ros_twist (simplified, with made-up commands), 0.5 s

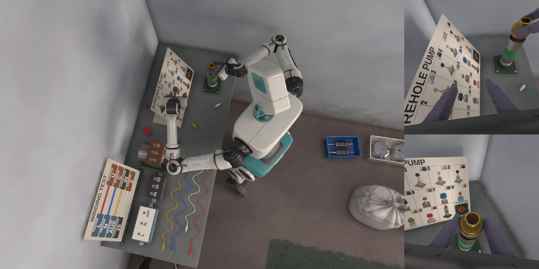R 515 -128 240, 74 5 -67, 8 -100 1, 59. L 549 130 233, 40 -49 -78, -77 -63 0, 70. Base. Camera -99 541 1912, 22 -18 -96, -75 -66 -4

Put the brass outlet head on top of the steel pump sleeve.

right_twist: {linear: {x: 0.000, y: 0.001, z: -0.035}, angular: {x: 0.00, y: 0.00, z: 0.00}}
right_gripper: {position: 0.054}
left_twist: {linear: {x: 0.000, y: 0.000, z: 0.000}, angular: {x: 0.00, y: 0.00, z: 0.00}}
left_gripper: {position: 0.070}
cmd_vel: {linear: {x: 0.000, y: 0.000}, angular: {z: 0.000}}
